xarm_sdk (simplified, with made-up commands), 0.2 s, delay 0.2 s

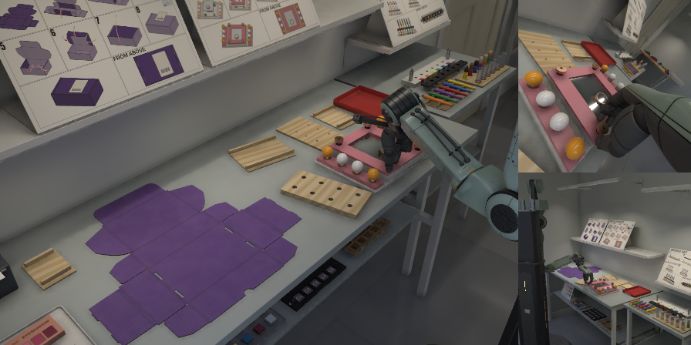R 250 -366 864, 0 0 -100, -30 -95 0, 25, tips 16 33 148, 33 77 150, 8 78 150, -13 51 68. Base. Camera 459 813 1623, 11 -82 -57, -99 -12 -2
arm.set_servo_cartesian([250.4, -366.1, 863.6, 179.9, -0.2, -17.4])
arm.set_gripper_position(187)
arm.move_thumb(16.0, 33.2, 147.9)
arm.move_index(32.9, 76.9, 149.9)
arm.move_middle(7.7, 78.4, 149.6)
arm.move_ring(-13.4, 51.2, 68.2)
base.move(0.0, 0.0, 0.0)

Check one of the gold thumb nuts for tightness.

arm.set_servo_cartesian([250.7, -365.9, 863.4, 179.9, -0.2, -17.4])
arm.set_gripper_position(302)
arm.move_thumb(19.0, 26.2, 148.9)
arm.move_index(30.7, 85.8, 149.4)
arm.move_middle(7.7, 85.7, 149.5)
arm.move_ring(-13.4, 49.3, 78.9)
